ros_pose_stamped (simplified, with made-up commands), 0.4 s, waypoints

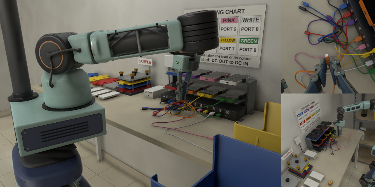R 510 80 111, -1 17 -99, 100 8 0, 11. Base. Camera -117 -689 417, 47 84 -28, 87 -50 -3
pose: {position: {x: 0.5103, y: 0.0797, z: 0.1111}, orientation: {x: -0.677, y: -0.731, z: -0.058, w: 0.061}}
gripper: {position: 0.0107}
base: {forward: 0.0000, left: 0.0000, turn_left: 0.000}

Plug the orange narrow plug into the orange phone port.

pose: {position: {x: 0.5304, y: 0.1303, z: 0.1134}, orientation: {x: -0.852, y: -0.517, z: -0.076, w: 0.044}}
gripper: {position: 0.0000}
base: {forward: -0.0004, left: 0.0003, turn_left: 0.000}
